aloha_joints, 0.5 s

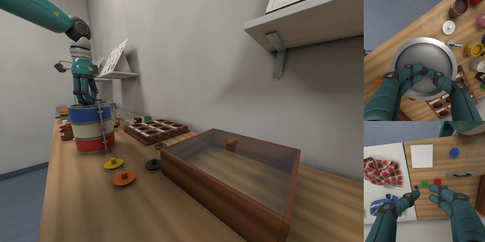R joints 92 97 -50 128 122 -103 -29, 290 -301 283, 0 -1 -100, 5 100 -1, 17, tips 0 -17 145, 12 17 147, -12 16 147. L joints 68 127 -76 96 -67 78 41, 246 639 186, 0 4 -100, 56 82 3, 7, tips 0 14 145, 12 -11 146, -12 -10 146. Torso joints 484. Base. Head 46 14. Camera 173 67 230, 68 70 -25, 72 -70 0
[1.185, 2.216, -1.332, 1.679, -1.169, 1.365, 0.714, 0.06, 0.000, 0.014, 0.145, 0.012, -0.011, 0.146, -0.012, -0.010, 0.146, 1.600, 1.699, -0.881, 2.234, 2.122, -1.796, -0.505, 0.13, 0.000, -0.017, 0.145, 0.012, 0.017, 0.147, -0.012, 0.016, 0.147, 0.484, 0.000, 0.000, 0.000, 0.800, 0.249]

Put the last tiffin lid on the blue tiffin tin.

[1.181, 2.191, -1.351, 1.636, -1.136, 1.372, 0.681, 0.09, 0.000, 0.016, 0.145, 0.012, -0.013, 0.146, -0.012, -0.013, 0.146, 1.602, 1.697, -0.881, 2.233, 2.122, -1.797, -0.503, 0.14, 0.000, -0.017, 0.145, 0.012, 0.017, 0.147, -0.012, 0.017, 0.147, 0.484, 0.000, 0.000, 0.000, 0.799, 0.249]
